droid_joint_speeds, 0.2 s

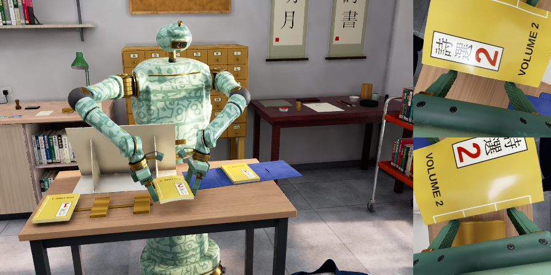R joints 99 44 -124 89 -81 52 -68, 506 -218 63, 2 35 -94, 100 -8 0, 91. L joints 92 -1 -116 61 -83 59 -57, 518 -73 64, -3 -33 -94, -100 8 1, 91. Torso joints 351. Base. Camera 1729 -457 672, -89 34 -30, 36 93 -1

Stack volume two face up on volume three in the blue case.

[0.01, 0.00, -0.01, 0.03, -0.02, -0.01, 0.03, 0.17, 0.01, 0.02, 0.00, 0.04, -0.01, -0.02, 0.03, 0.17, 0.000, 0.003, 0.008, 0.02]
